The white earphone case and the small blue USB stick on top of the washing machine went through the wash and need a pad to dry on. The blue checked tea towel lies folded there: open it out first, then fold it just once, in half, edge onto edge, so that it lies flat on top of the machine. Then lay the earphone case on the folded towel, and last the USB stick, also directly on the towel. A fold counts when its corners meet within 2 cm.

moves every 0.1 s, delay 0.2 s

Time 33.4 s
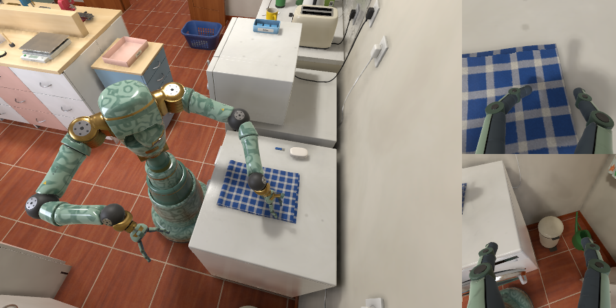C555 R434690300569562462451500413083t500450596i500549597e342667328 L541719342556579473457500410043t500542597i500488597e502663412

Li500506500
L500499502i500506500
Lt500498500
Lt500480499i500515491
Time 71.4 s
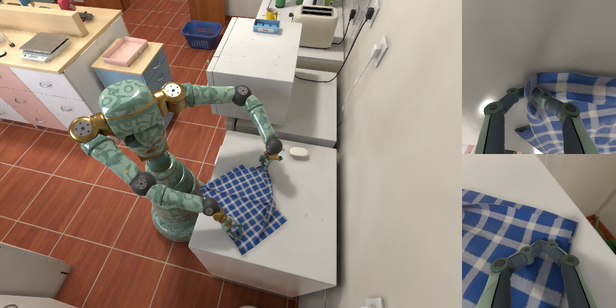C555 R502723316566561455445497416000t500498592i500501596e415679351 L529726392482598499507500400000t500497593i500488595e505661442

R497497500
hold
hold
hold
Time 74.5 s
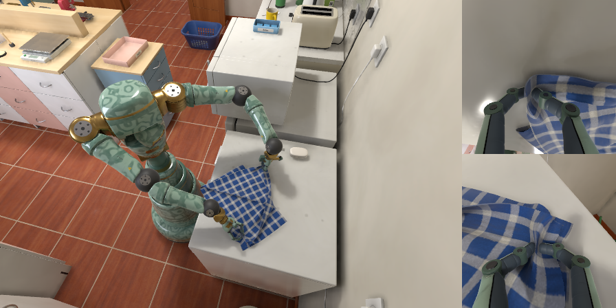C555 R503726316566560456446498416000t500493592i500504590e418679355 L529726392482598499507500400000t500497593i500488595e505661442

Rt500505499i500494499
Rt500503499i500497500
Rt500502500i500499501
Rt500500501i500501502
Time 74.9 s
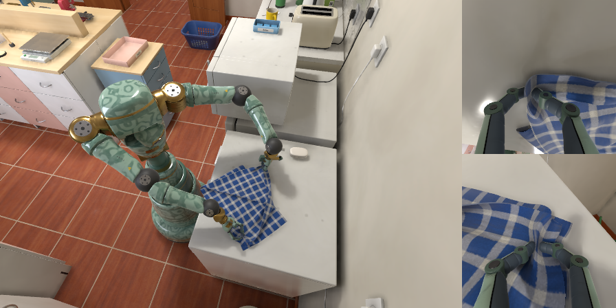C555 R503726316566560456446498416001t500492594i500504593e418679355 L529726392482598499507500400000t500497593i500488595e505661442

R497500501i500502502
Rt500495502i500506503
R497499501t500487502i500514503
Rt500482502i500520503
R497500501499500500500t500482501i500520502
R497500501t500485500i500518501
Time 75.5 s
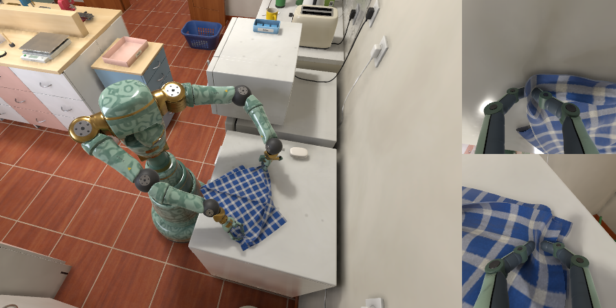C555 R503726316566560456446498416007t500490595i500508595e417679354 L529726392482598499507500400000t500497593i500488595e505661442

Rt500488500i500515500
Rt500490500i500513500
hold
hold
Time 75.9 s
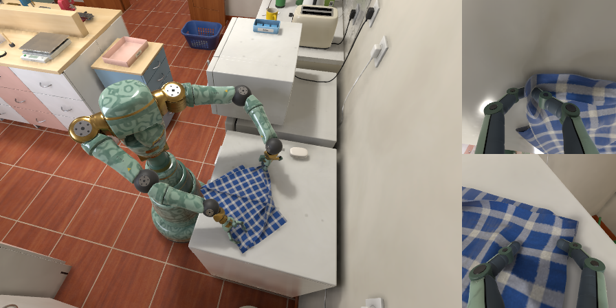C555 R503726316566560455446498416040t500474596i500525596e417680354 L529726392482598499507500400000t500497593i500488595e505661442

Rt500508500i500486499
Rt500525494i500463489
Rt500537483i500450470
Rt500535479i500458466
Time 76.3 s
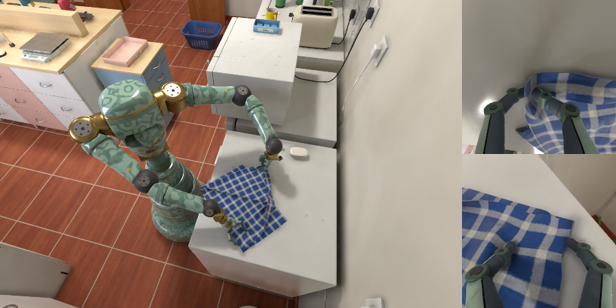C555 R503726316567560455446498416050t500471596i500531597e417680354 L529726392482598499507500400000t500497593i500488595e505661442

Rt500520490i500479487
Rt500513496i500486495
Rt500506499i500493500
Rt500505499i500495500
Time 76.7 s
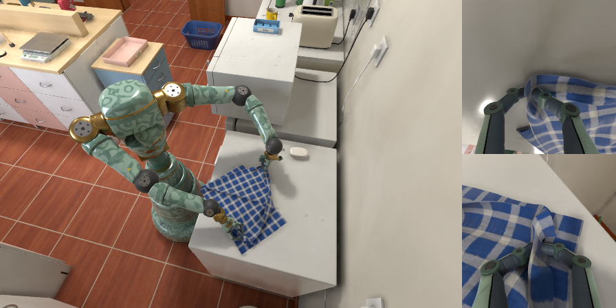C555 R503726316566560455446498416002t500492592i500505591e417680354 L529726392482598499507500400000t500497593i500488595e505661442

Rt500504500i500498501
Rt500502500i500500501
Rt500501500i500501501
Ri500500501
Ri500501501
Rt500500501i500501501
Rt500499501i500501501
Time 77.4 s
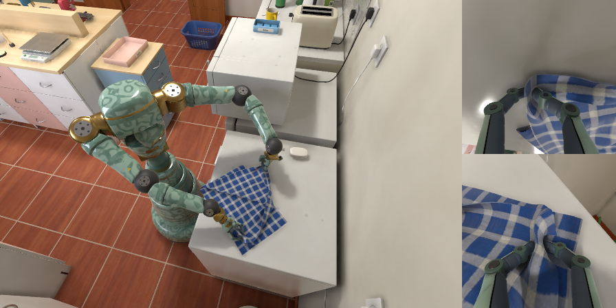C555 R503726316566560455446498416005t500492595i500508595e417680354 L529726392482598499507500400000t500497593i500488595e505661442

Ri500501501
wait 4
R497498501
R497495501t500493502i500505501
R496493501t500484502i500514501
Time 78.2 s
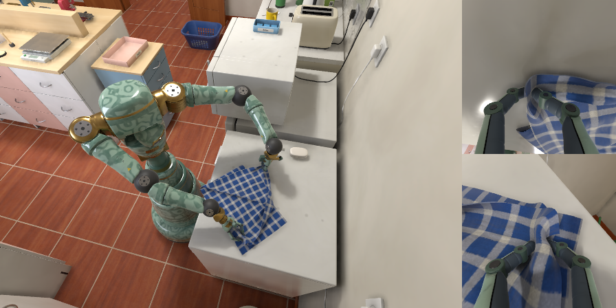C555 R503726316566560455446498416008t500492595i500510596e417680354 L529726392482598499507500400000t500497593i500488595e505661442

R496492501t500479501i500520500
R496494501t500483500
R497496501
hold
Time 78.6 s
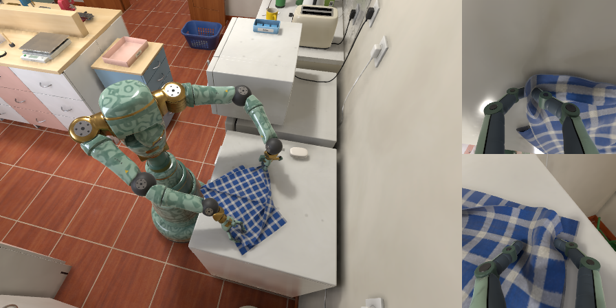C555 R502723316566560455446498416039t500474597i500524597e415680351 L529726392482598499507500400000t500497593i500488595e505661442

hold
hold
R497497502i500501500 L499498501
R497495502 L499494501
R496491502 L500488501501500499500
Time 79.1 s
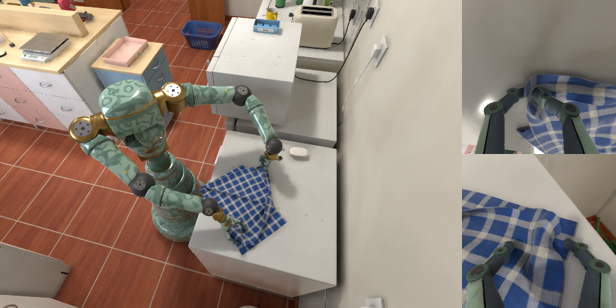C555 R502723316566560455446498416051t500468597i500530597e414680350 L529726392482598499507500400000t500497593i500488595e505661442

R494488503501500500500t500505499i500495500 L501483503503501499500t500477477i500539464
R493486504501500501500 L503480506506501499500t500481484i500535475
R492486504501500501500t500504500i500495500 L505479509509502499500t500487490i500527485
R492487505502499501500t500504500i500495500 L506481513513503499500
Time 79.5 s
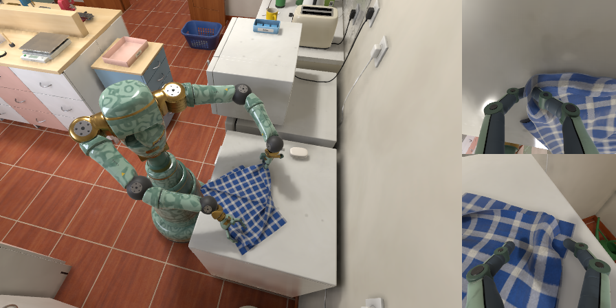C555 R501720317566561456446498416048t500471596i500529597e412679347 L530721392483599502506503400000t500497594i500488595e505659443

R493488506503499501500t500502500i500498500 L507483515516504498500
R494490505502499502500t500512498i500483496e497492493 L508485518516504498500
R494491504501499501500t500503500i500498500 L507487520516505498500
R495494503t500515496i500479493 L507490522516505497500
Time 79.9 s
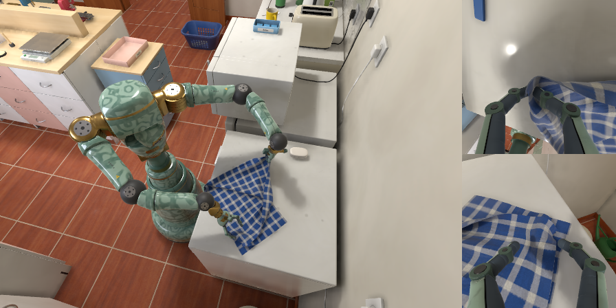C555 R499715319565563458447500415038t500475596i500524597e408678343 L534713398486597522502522403000t500498594i500489596e505657441

R497496502501500500500t500497501i500506502 L506492523515505497500
R498498501 L505494523513505497500
L504495520511504498500
L502496514508503498500
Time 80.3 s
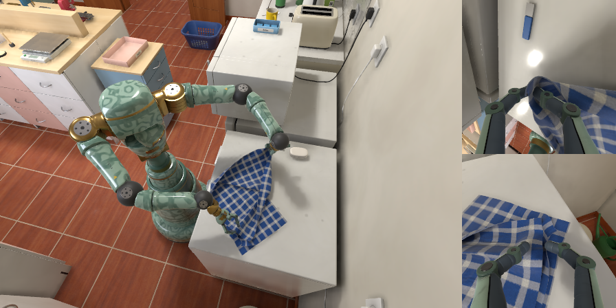C555 R498713320565564459447500415020t500483595i500514595e407676341 L537710408491590544496543410000t500498594i500489596e505657440

Ri500502500 L501498509505502499500
L500499505503501499500
hold
L498499500500500500500
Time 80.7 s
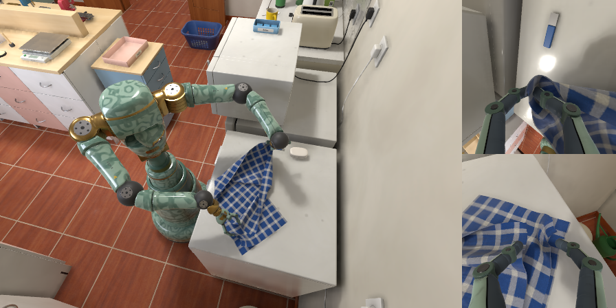C555 R498713320565564459447500415034t500478596i500522597e407676341 L539709413495585553494553415000t500498594i500489596e505656441

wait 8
R498498501
Re502502500 L498503500e500507497
Re501505498 L498508500e500516498
Re501508496 L499513501e500522499
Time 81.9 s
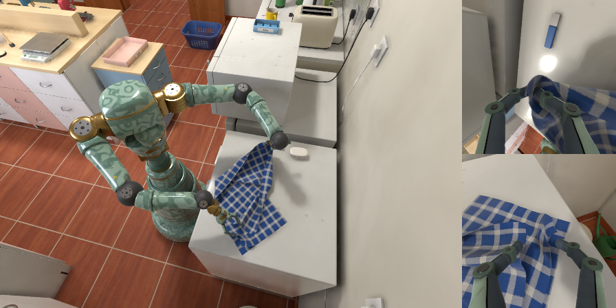C555 R498713320565564459447500415034t500478596i500522597e407676341 L539709413495584553494553415000t500498594i500489596e505656441

Re501509495 L499514501e500524499
Re501509495 L498515501e500524499
Re501508495 L498513501e500522499
R498499500e502507497 L499510501e500519498
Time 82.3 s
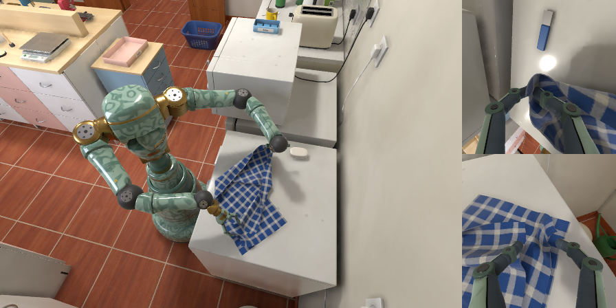C555 R498713320565564459447500415034t500478596i500522597e406679339 L539715413495584553494553415000t500498594i500489596e505664442

Re502505499 L498506501e500514498
Le500508498
hold
hold
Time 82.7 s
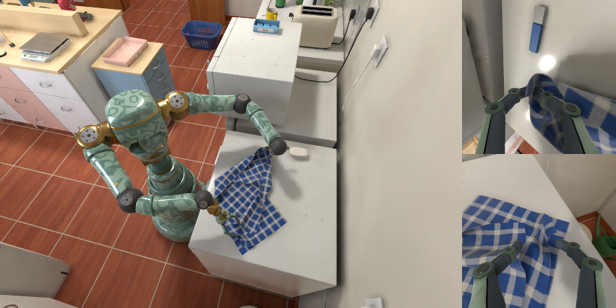C555 R498713320565564459447500415034t500478596i500522597e406682337 L539719413495584553494553415000t500498594i500489596e505672442

L499499500
R499500501
R502501503499499500500
R505502506499498499500
R512504509498497497500
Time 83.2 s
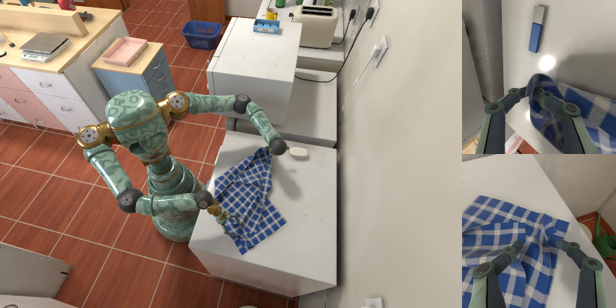C555 R498713320565564459447500415034t500478596i500522597e406682337 L539719413495584553494553415000t500498594i500489596e505672442

R519506513497497496500
R521509514497497496500
R520511513497497497500
R516513509498497498500
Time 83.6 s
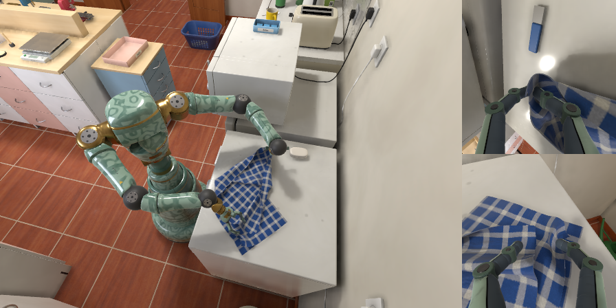C555 R503715323568561460450499413034t500478596i500522597e410683341 L539719413495584553494553415000t500498594i500489596e505672442

R512515506
R507515504
R502512503
R499508501
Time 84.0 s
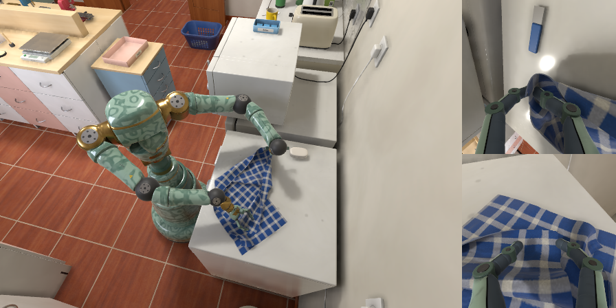C555 R511721327572558461453498412034t500478596i500522597e418685350 L539719413495584553494553415000t500498594i500489596e505672442

R498504501e505498506
R497501501e503497503
Re502498502
R497499501
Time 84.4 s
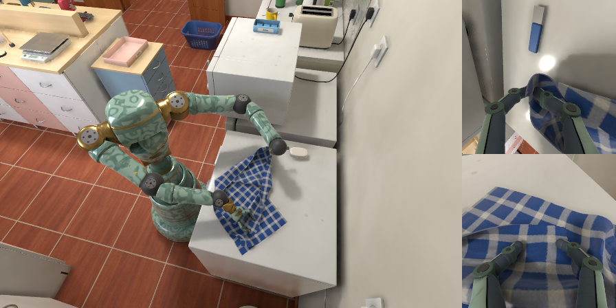C555 R513725327572558461453498412034t500478596i500522597e421685354 L539719413495584553494553415000t500498594i500489596e505673442

hold
hold
R497500501
hold
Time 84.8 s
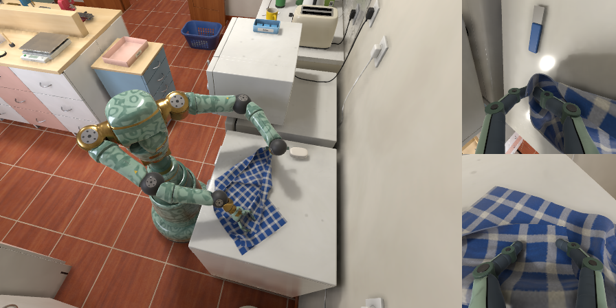C555 R513725327572558461453498412034t500478596i500522597e421685354 L539719413495584553494553415000t500498594i500489596e505672442

hold
R497500501t500503500i500496500
Rt500505500i500495500
Ri500495500
Rt500505500i500495500
Rt500505500i500494500
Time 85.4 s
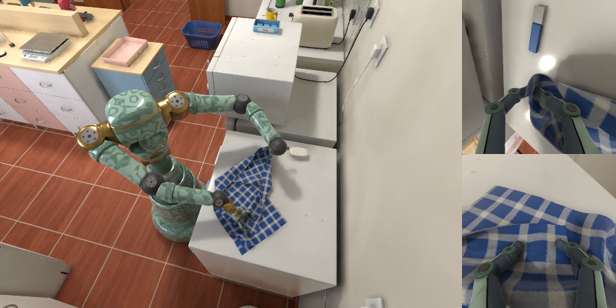C555 R513725327572558461453498412031t500479596i500521597e421685354 L539719413495584553494553415000t500498594i500489596e505672442

Rt500505500
Rt500506500i500494500
Rt500506500i500494500
Rt500506499i500494499
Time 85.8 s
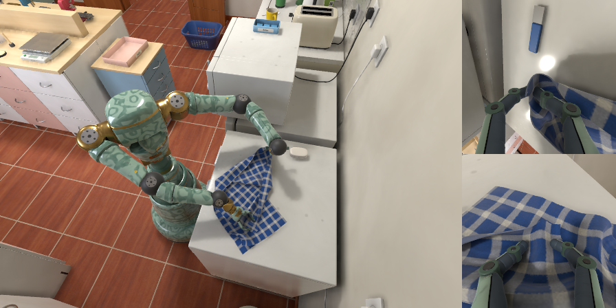C555 R513725327572558461453498412022t500484597i500516597e421685354 L539719413495584553494553415000t500498594i500489596e505672442

Rt500507499i500493499
Rt500507499i500493499
hold
R498500501t500505500i500494500
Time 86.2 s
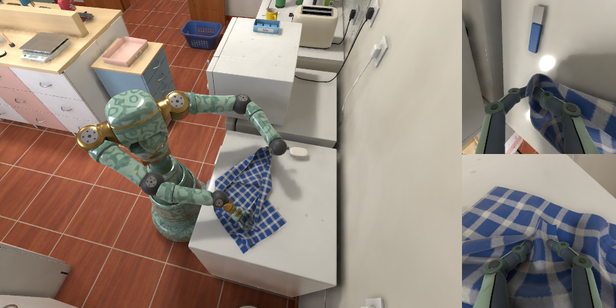C555 R513725327572558461453498412011t500489597i500511597e421685354 L539719413495584553494553415000t500498594i500489596e505672442

Rt500505500i500494500
R497500501t500506500i500494500
Rt500507499i500493499
Rt500508499i500492499
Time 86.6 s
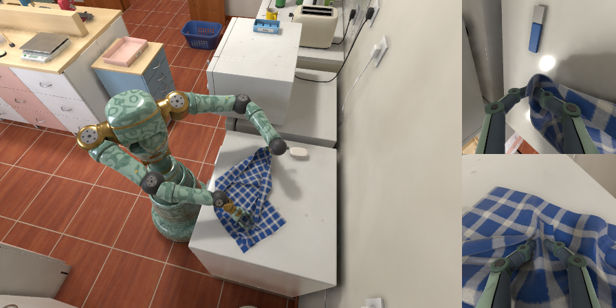C555 R513725327572558461453498412004t500493597i500508598e421685355 L539719413495584553494553415000t500498594i500489596e505672442

Rt500504498i500494498
Rt500517490i500476486
Rt500530475i500462462
R497500501t500536460i500461439
hold
Ri500461440
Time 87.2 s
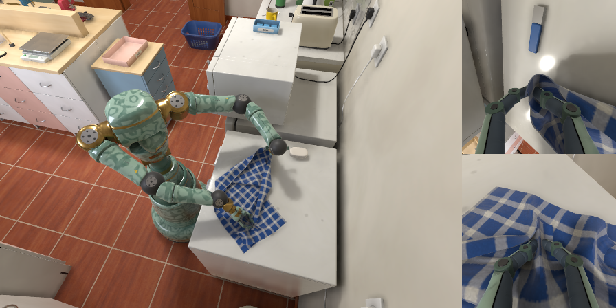C555 R513725327572558461453498412000t500495598i500506598e421685354 L539719413495584553494553415000t500498594i500489596e505672442

Ri500461441
Rt500535462i500461442
Ri500461443
Rt500536463
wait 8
R497496501
R496493501500500499500
R495488501
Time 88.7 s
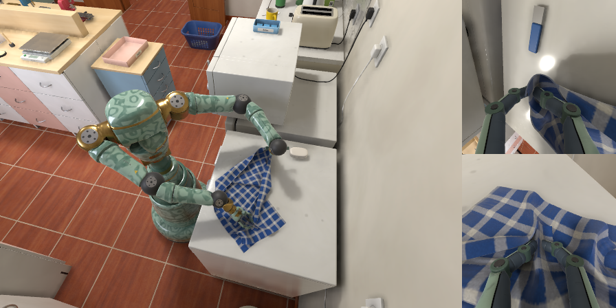C555 R513726327572558461453498412000t500494596i500505596e421685354 L539719413495584553494553415000t500498594i500489596e505672442

R494485501
R495486501
R496489502
hold
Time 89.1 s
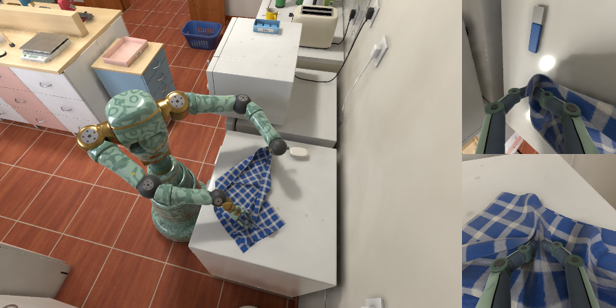C555 R512722327572557461453499412000t500494596i500505596e419684350 L539719413495584553494553415000t500498594i500489596e505672442

hold
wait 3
R498500500
R499503500
R499506501
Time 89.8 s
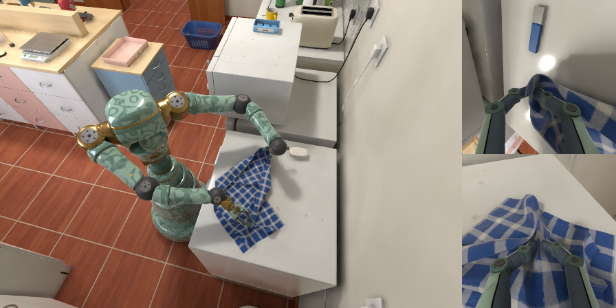C555 R511719328572557461453499412000t500494596i500505596e418683349 L539719413495584553494553415000t500498594i500489596e505672442

R499508501
R499509500
R499508500
R499506501
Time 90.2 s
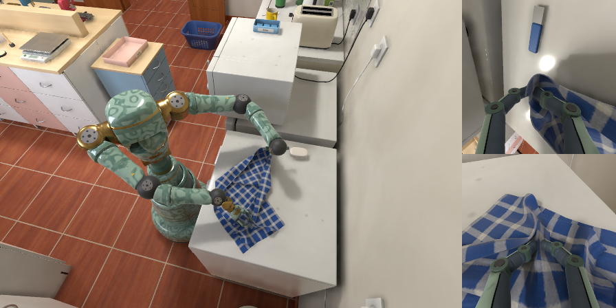C555 R512722327572557461453499412000t500494596i500505596e419684351 L539719413495584553494553415000t500498594i500489596e505672442

R498504501
hold
hold
hold
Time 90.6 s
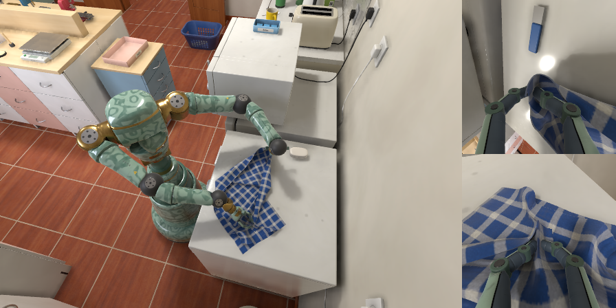C555 R513725327572557461453499412000t500494596i500505596e420685353 L539719413495584553494553415000t500498594i500489596e505672442

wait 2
Rt500533469i500462451
Rt500518488i500472477
Rt500496499i500495495
Rt500473500i500525500
R498499501t500470499i500533499
Rt500472498i500532500
Rt500482497i500518499
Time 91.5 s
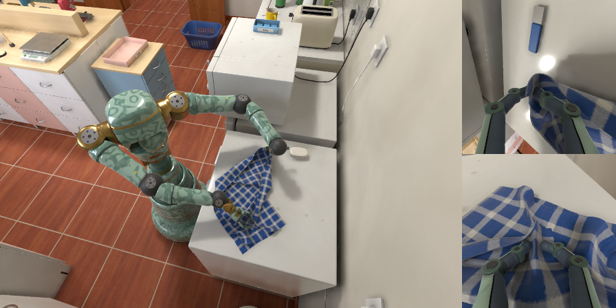C555 R512725327572557461453499412021t500481597i500512596e420685353 L539719413495584553494553415000t500498594i500489596e505672442

R497499501i500506500
Rt500501501i500499501
Rt500507502i500497501
R497497501
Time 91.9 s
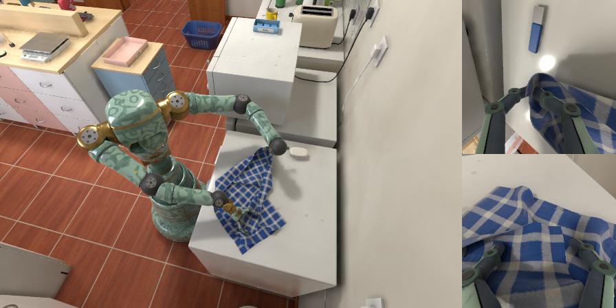C555 R513725327572557461453499412067t500458594i500536596e420685354 L539719413495584553494553415000t500498594i500489596e505672442

R496494501t500510501i500492500
R495492501t500517499i500478497
R495492502t500526495i500464489
R496493502t500495500i500507500
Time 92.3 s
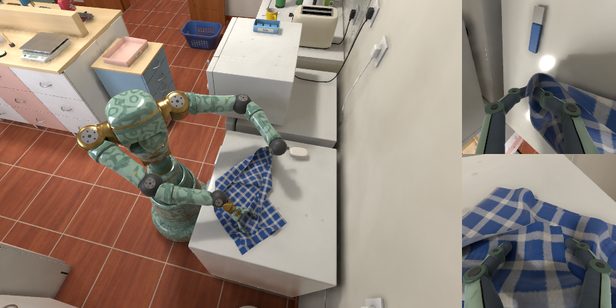C555 R512724327572557461453499412051t500468596i500530597e420685353 L539719413495584553494553415000t500498594i500489596e505672442

hold
hold
hold
hold
